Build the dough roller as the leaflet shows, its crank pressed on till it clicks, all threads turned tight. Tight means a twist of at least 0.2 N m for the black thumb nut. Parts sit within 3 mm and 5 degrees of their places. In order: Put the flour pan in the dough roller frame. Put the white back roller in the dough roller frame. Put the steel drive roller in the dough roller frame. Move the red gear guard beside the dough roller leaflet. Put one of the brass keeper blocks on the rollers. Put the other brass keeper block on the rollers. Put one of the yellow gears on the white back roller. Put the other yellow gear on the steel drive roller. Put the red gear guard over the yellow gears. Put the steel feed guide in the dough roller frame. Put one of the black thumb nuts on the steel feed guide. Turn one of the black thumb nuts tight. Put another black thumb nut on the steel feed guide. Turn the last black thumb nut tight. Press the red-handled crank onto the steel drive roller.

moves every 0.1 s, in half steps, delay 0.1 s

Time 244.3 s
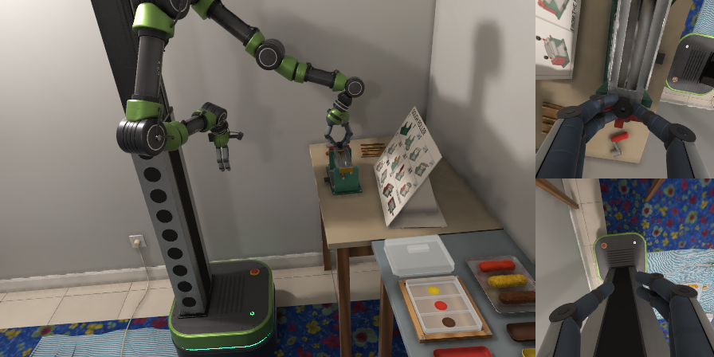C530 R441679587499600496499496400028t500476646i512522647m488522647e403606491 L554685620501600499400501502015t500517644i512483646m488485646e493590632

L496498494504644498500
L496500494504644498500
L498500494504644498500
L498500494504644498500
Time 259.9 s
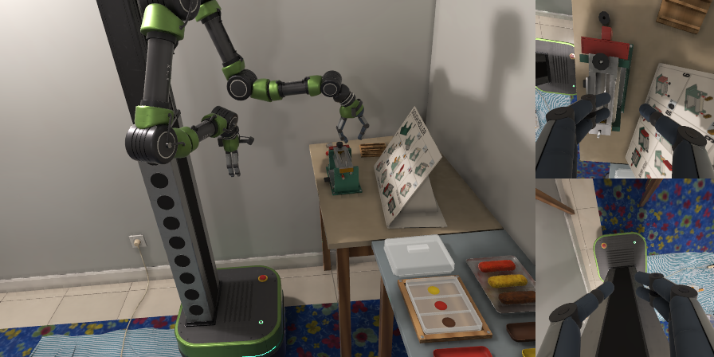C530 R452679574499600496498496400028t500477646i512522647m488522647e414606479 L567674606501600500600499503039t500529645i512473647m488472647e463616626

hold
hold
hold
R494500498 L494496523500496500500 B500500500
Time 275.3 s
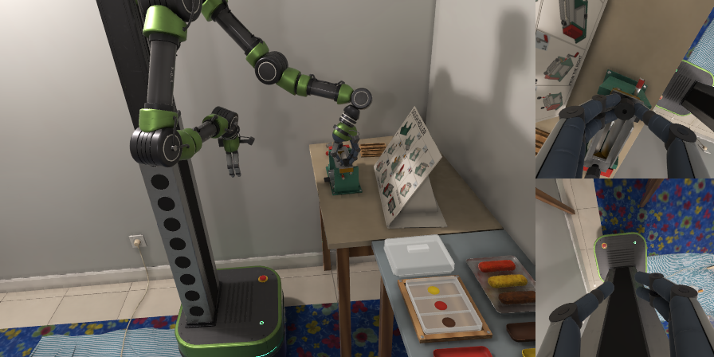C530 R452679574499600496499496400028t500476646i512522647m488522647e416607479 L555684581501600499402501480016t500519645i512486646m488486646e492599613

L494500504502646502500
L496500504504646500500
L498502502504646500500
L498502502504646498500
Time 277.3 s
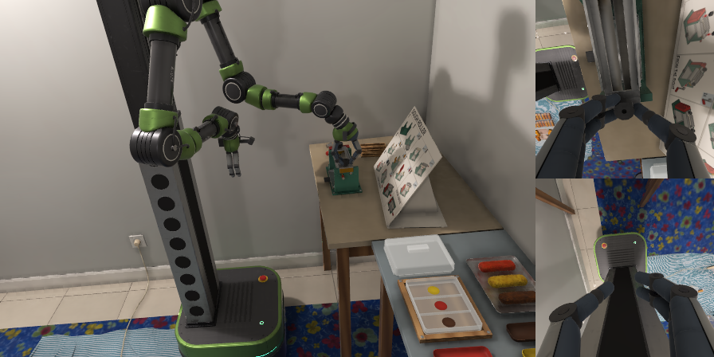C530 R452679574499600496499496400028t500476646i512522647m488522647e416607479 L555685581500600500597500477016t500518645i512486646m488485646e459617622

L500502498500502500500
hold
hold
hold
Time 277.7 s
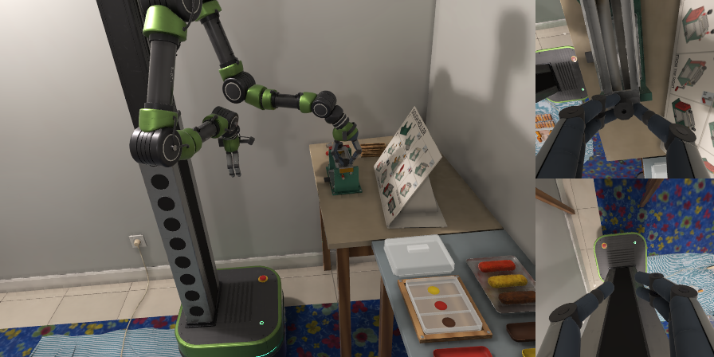C530 R452679574499600496499496400028t500477646i512522647m488522647e416607479 L555685581500600500597500476016t500518645i512485646m488485646e459617622

L498494498t500490497i500508497m500508497
L498486498500498500500t500497499i500503499m500503499
L498476498500486500500t500501500i500499500m500499500
L500468498500466500500t500502500i500498500m500498500
L498470498500430500500t500503500i500497500m500497500
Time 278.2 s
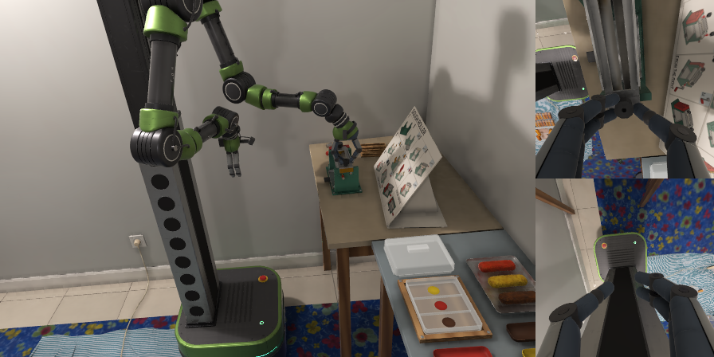C530 R452679574499600496499496400028t500477646i512522647m488522647e416607479 L555683581500600500598500480019t500520646i512484647m488482647e459617622

L496484498500394500500t500504500i500496500m500497500
L498496498500368500500t500504500i500493500m500495500
L500500498502358500500m500495500
L502500498502354498500
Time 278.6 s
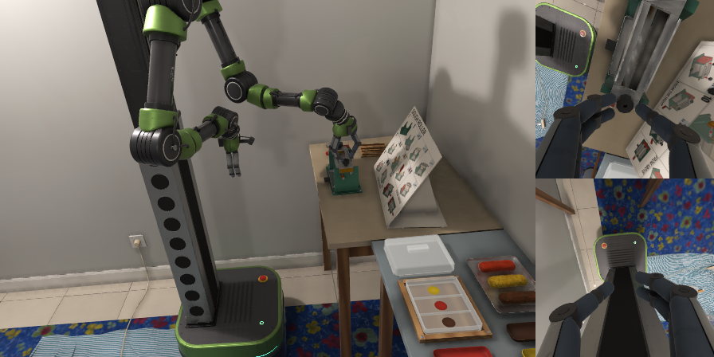C530 R452679574499600496499496400028t500477646i512522647m488522647e416607479 L554680581499600499594501534028t500524646i512479647m488479647e461616619

L500500500502352498500t500501500
L498498498502352498500
L496498500502352500500
L496498500502352502500
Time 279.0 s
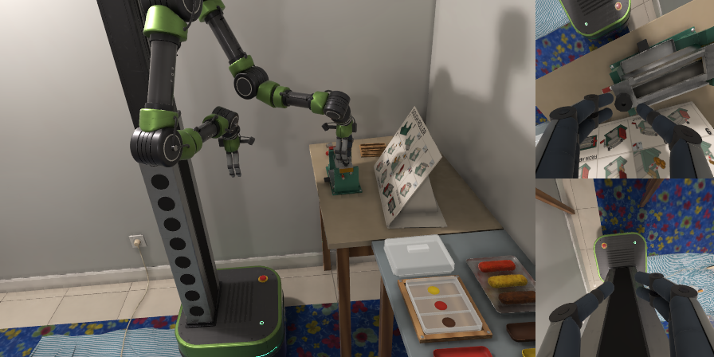C530 R452679574499600496499496400028t500477646i512522647m488522647e416607479 L555680581500600499540501592031t500525646i512476647m488476647e472610611

L496500500502352502500
L496498498502352502500
L494498500502352502500
L496498498500352502500
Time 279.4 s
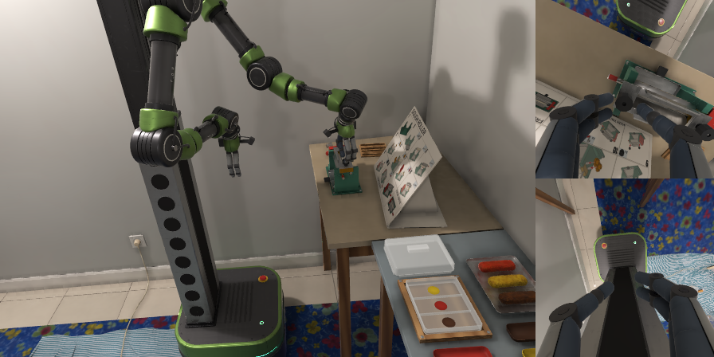C530 R452679574499600496499496400028t500477646i512522647m488522647e416607479 L555680581501600499461501592032t500525646i512476647m488476647e485601605

L496500500500352500500
L494498500500352500500
L492496501500354502500
L492496501500354502500
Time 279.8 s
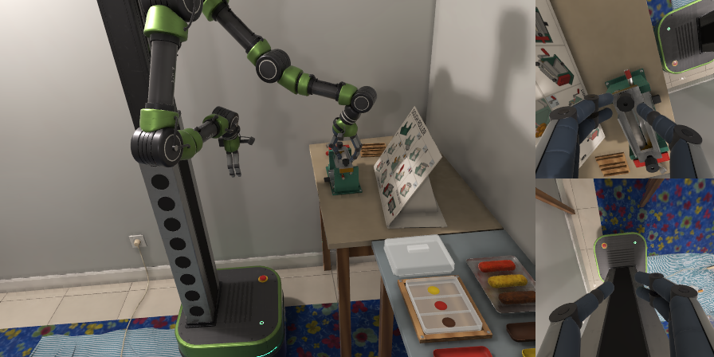C530 R452679574499600496499496400028t500477646i512522647m488522647e416607478 L555680581501600500406501535032t500525646i512476647m488476647e493596606

L494498498498352502500
L496500496498352500500
L496500496498352500500
L496500496498352500500
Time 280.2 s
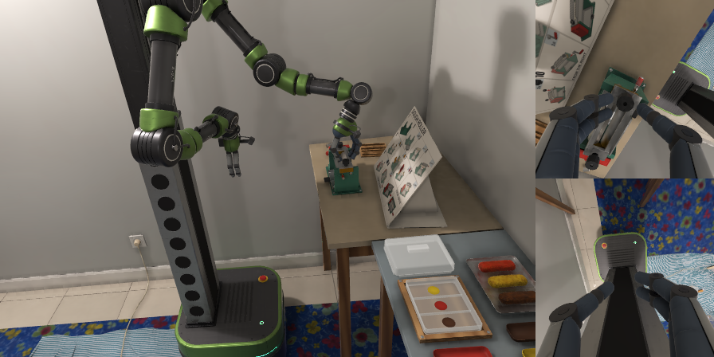C530 R452679574499600496499496400028t500477646i512522647m488522647e416607478 L555680581501600500410501457032t500525646i512476647m488476647e490601614

L496498496498352502500
L496500498498352502500
L496500498498352500500
L496500498498352500500
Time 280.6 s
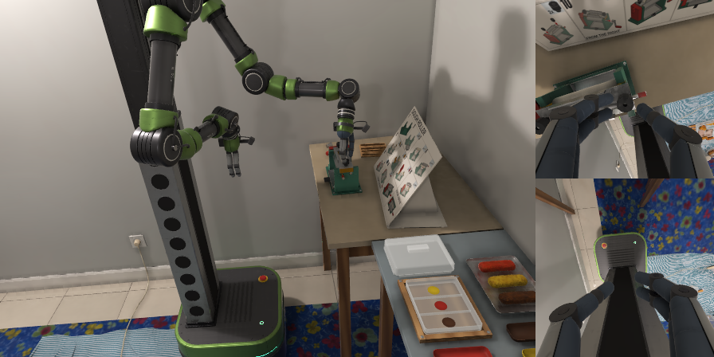C530 R452679574499600496499496400028t500476646i512522647m488522647e416607478 L555680581500600501470501405032t500525646i512476647m488476647e478610620

L496500498498354498500
L498498496498356498500
L498500496500360498500
L500504494498384498500
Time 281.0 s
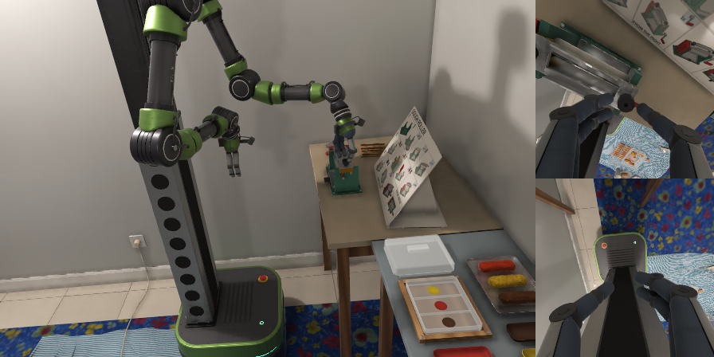C530 R452679574499600496499496400028t500477646i512522647m488522647e416607478 L555680581499600501548501412032t500525646i512476647m488476647e465615623

L500510494498414496500
L500518494498450498500
L498522496500476498500
L498520496
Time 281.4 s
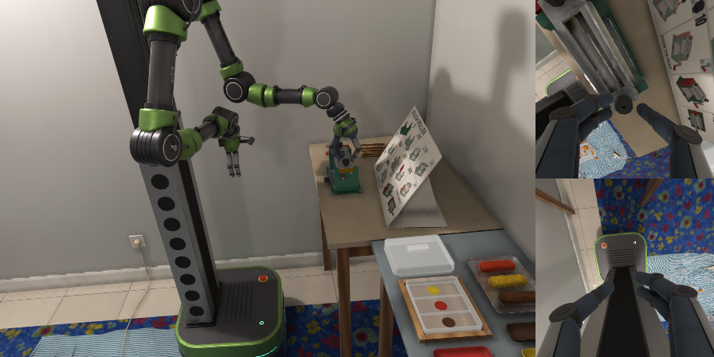C530 R452679574499600496499496400028t500477646i512522647m488522647e416607479 L555681581500600500582500443032t500525646i512476647m488476647e459617623

hold
L496506498
hold
hold
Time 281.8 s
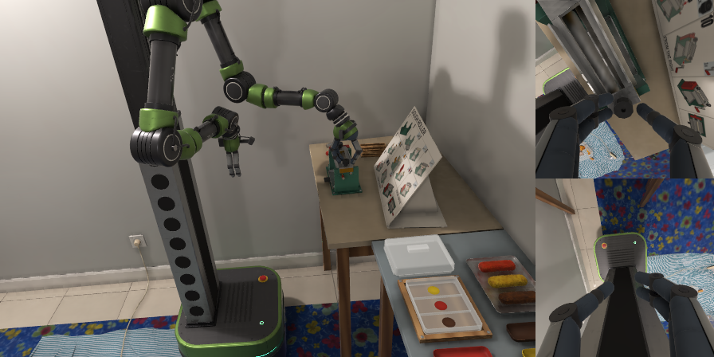C530 R452679574499600496499496400028t500477646i512522647m488522647e416607479 L555683581500600500583500444032t500525646i512476647m488476647e459617623

hold
L498502498500502500500t500496500i500503500m500503500
L498504496500506500500t500495500i500505500m500505500
L498504496500510500500t500495500i500505500m500505500
L498504496502510500500t500495500i500505500m500505500
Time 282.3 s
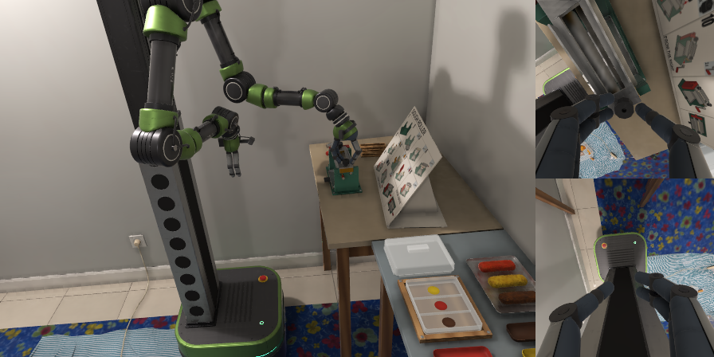C530 R452679574499600496499496400028t500477646i512522647m488522647e416607479 L555684581500600500583500444026t500522646i512478647m488478647e459617623

L498504498500510500500t500495500i500505500m500505500
L496504498500516500500t500501500i500505500m500505500
L496504498500550500500t500499500i500501500m500501500
L496504498502586500500t500493497i500503498m500504498
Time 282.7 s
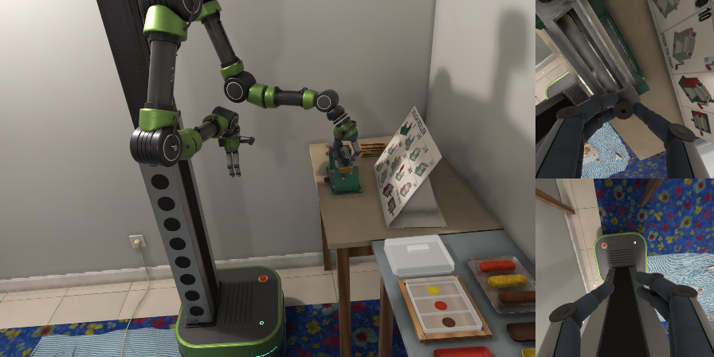C530 R452679574499600496499496400028t500477646i512522647m488522647e416607479 L555684581500600500579500439019t500519646i512483647m488482647e460617623

L496502496502618500500t500486495i500506497m500507497
L496502496500634500500t500482493i500509496m500509496
L496500498498640500500m500509497
L494500498498642500500t500484494i500508497
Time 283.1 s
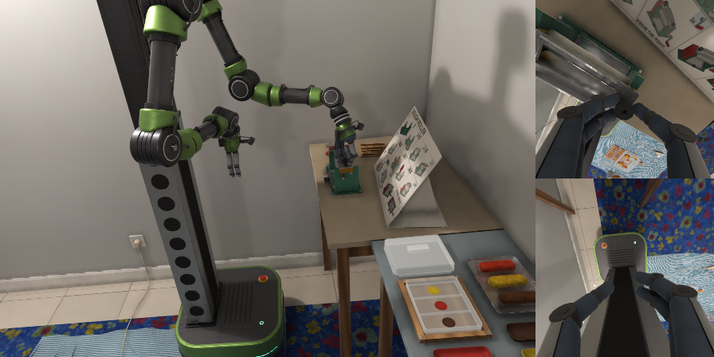C530 R452679574499600496499496400028t500477646i512522647m488522647e416607479 L555684581500600501537501407017t500519645i512485646m488484646e465615623

L494500500498642502500
L494500500500644502500
L494500500500644502500t500485495
L494500502500642502500
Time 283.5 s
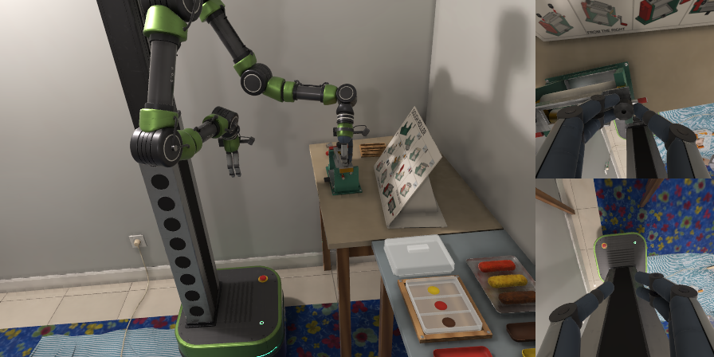C530 R452679574499600496499496400028t500477646i512522647m488522647e416607478 L555684581501600500461501408017t500519645i512485646m488484646e478609620

L492500503502642502500
L492498503502642502500
L492498505502642502500
L492498505502642502500
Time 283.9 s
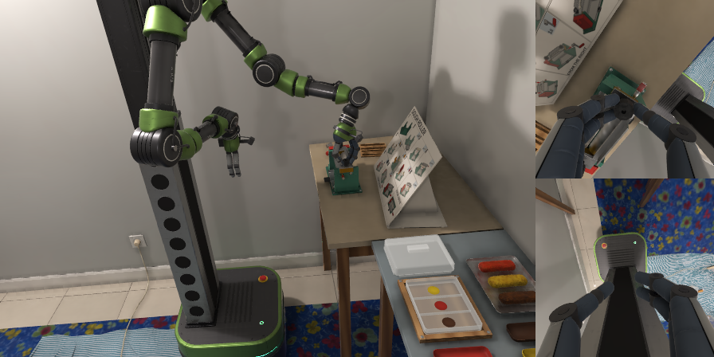C530 R452679574499600496499496400028t500477646i512522647m488522647e416607479 L554684581501600499408501462017t500519645i512485646m488484646e491601614

L494498506504642502500
L494498504504644500500
L496498504504644500500
L498500504504644500500
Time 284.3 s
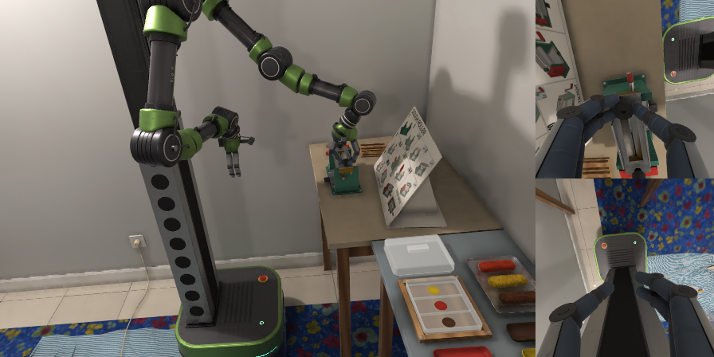C530 R452679574499600496499496400028t500477646i512522647m488522647e416607479 L554684581500600499407501537017t500518645i512484646m488484646e496594606

L500500504504644500500
L500500502504642498500
L502500502502642498500
L502500500502642498500
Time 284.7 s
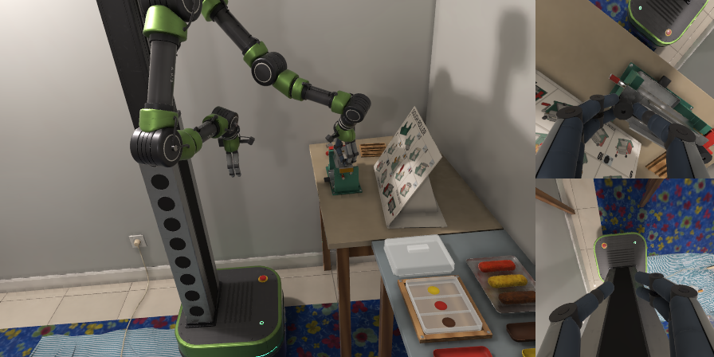C530 R452679574499600496499496400028t500477646i512522647m488522647e416607479 L554684581499600499461501592017t500518645i512484646m488483646e489599604

L502500500502644498500
L502500498502644496500
L500500498502644496500
L500500496502642496500
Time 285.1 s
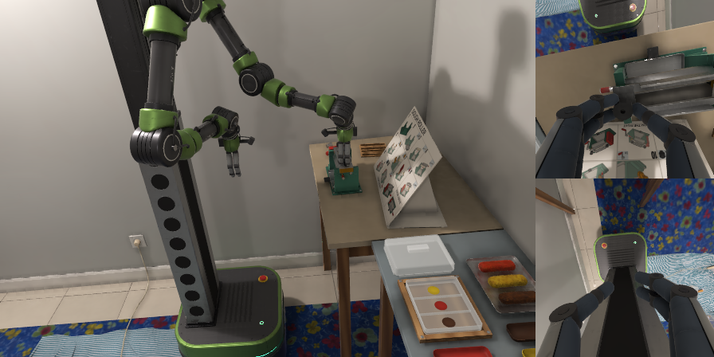C530 R452679574499600496499496400028t500477646i512522647m488522647e416607479 L555685582499600499537502593017t500518645i512484646m488483646e476608608

L500500496502642496500
L500500496500642496500
L498500496500640496500
L498500496500634496500
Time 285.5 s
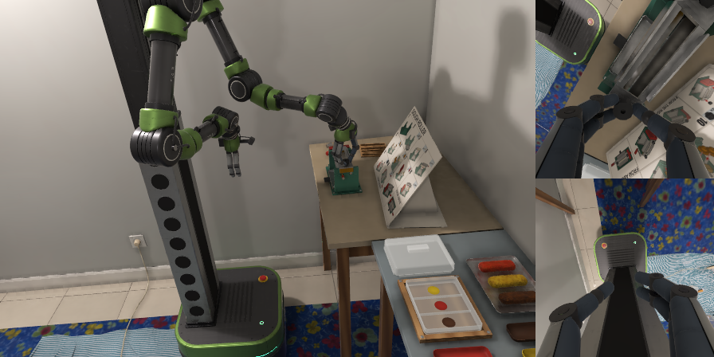C530 R452679574499600496499496400028t500477646i512522647m488522647e416607479 L555684581498600500592501540017t500518645i512484646m488483646e464614616

L498500496500602496500
L498500496498562496500
hold
hold
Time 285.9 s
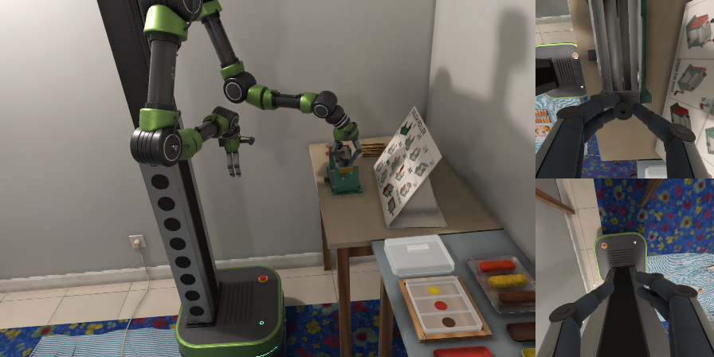C530 R452679574499600496499496400028t500477646i512522647m488522647e416607478 L555684581500600501598500480017t500518645i512484646m488483646e459617621

hold
hold
L496492498t500491497i500506499m500507498
L496484498500498500500t500498500i500501500m500502500
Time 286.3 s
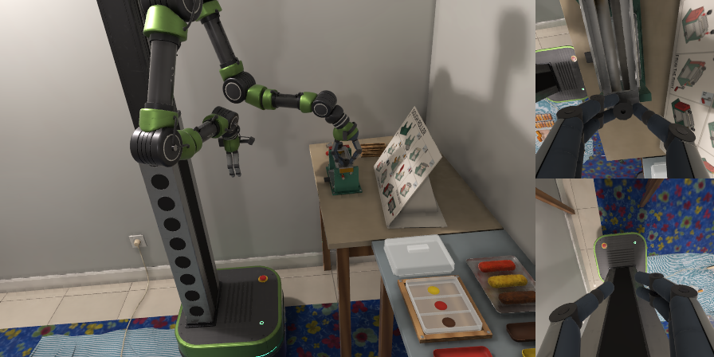C530 R452679574499600496499496400028t500477646i512522647m488522647e416607478 L555684581500600500597500477017t500518645i512484646m488483646e459617622

L496476498502486500500t500501500i500499500m500499500
L498470496502468500500t500502499i500498499m500498499
L496476496500432500500t500503499i500496499m500497499
L496488498500398500500t500505500i500495500m500495500
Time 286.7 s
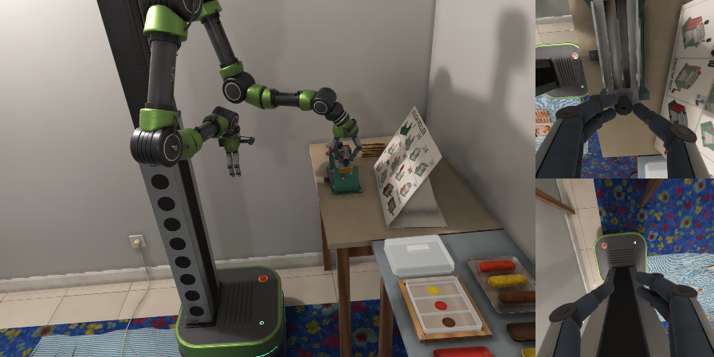C530 R452679574499600496499496400028t500477646i512522647m488522647e416607478 L555681581500600500599500486021t500520645i512483646m488481646e459617622

L498496498500372500500i500495500
L500500498500360500500t500503500i500496501
L502500498502354498500
L500500498502352498500
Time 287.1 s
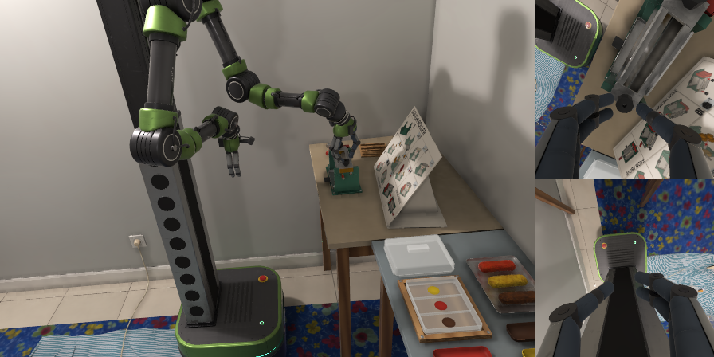C530 R452679574499600496499496400028t500477646i512522647m488522647e416607479 L554680581499600499586501551030t500525645i512477646m488477647e463615617

L498498498502352500500
L496498498502352500500
L496498500502352500500
L496500500502352502500
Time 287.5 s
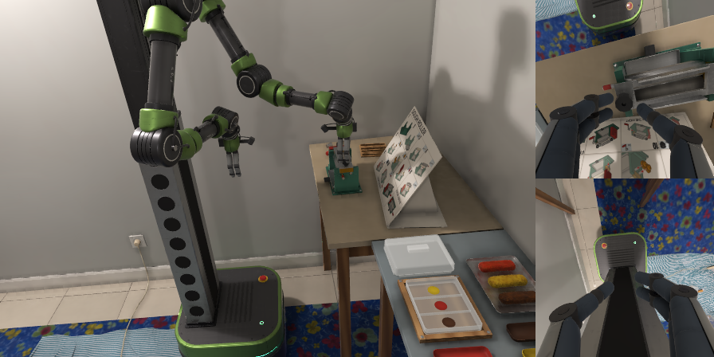C530 R452679574499600496499496400028t500477646i512522647m488522647e416607479 L555680581500600499522501597031t500525645i512476647m488477647e475608609

L496498500502354502500
L496498500500354502500
L494498500500354502500
L496498500500352502500
